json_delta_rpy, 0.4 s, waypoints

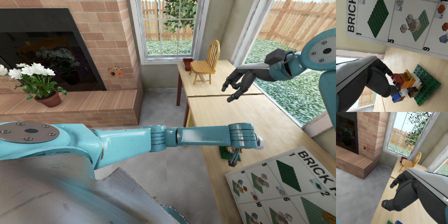R 540 67 346, -21 31 -93, 82 57 0, 27, tips 15 18 125, 16 75 126, 6 43 74. L 550 -70 130, 46 25 -85, -48 88 0, 14, tips 15 -27 124, 15 -67 125, 7 -45 63. Base. Head 36 46. Camera 155 47 585, 56 41 -72, 59 -81 0

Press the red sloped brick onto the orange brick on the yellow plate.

{"right": {"position": {"x": 0.4, "y": 0.0, "z": -0.3}, "thumb": {"thumb_x": -0.2, "thumb_y": 0.1, "thumb_z": 0.0}, "middle": {"middle_x": 0.0, "middle_y": 0.3, "middle_z": -0.7}}, "left": {"position": {"x": 0.0, "y": 1.7, "z": -9.3}, "rotation": {"roll": 0.1, "pitch": 0.2, "yaw": 0.0}, "grip": 0.00, "thumb": {"thumb_x": 3.0, "thumb_y": -23.9, "thumb_z": -7.9}, "index": {"index_x": 4.5, "index_y": 23.8, "index_z": -8.1}, "middle": {"middle_x": 0.0, "middle_y": -0.1, "middle_z": 0.0}}, "base": {"forward": 0.0, "left": 0.1, "turn_left": 0.0}}
